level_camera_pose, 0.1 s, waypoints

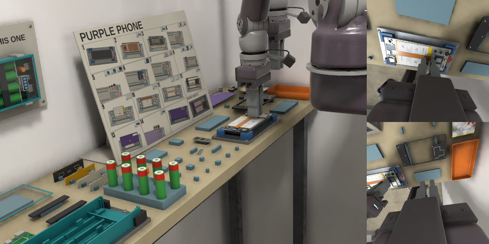R 246 267 1289, 1 100 0, 55 0 83, 12. L 160 351 1133, 0 100 1, 55 -1 84, 12. Base. Camera 394, -2 31 95, 100 7 0
R561567572501600500555500583012 L540588533500600501555499584012 B500500500

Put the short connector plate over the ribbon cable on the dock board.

R562567572501600500556500583012 L540586532500600501555499584012
